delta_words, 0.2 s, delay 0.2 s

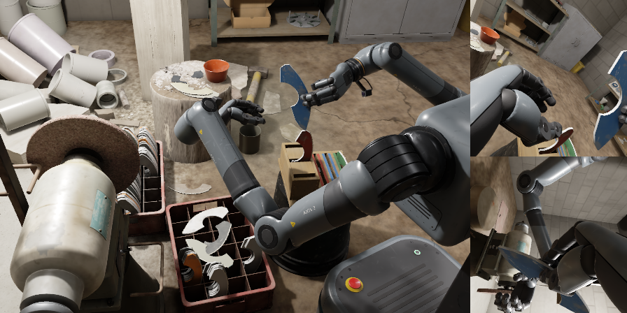R 211 665 1025, -90 44 4, -17 -26 -95, 0, tips 17 39 122, 24 54 124, 6 53 124, -14 42 57. L 84 728 1030, 96 29 8, 10 -7 -99, 26, tips 17 -25 124, 25 -68 124, 6 -68 125, -14 -68 121. Base. Camera 1302, 1 65 76, 100 -2 0

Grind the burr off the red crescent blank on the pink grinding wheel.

R right 30 down 7 away 6 tipnear 7 cw 10 tipright 11t506530484i498480490m500484490r500501499 L right 28 down 56 away 12 tipnear 1 cw 1 tipleft 4 open 1t500500500i500500500m500500500r500500500 B500500500
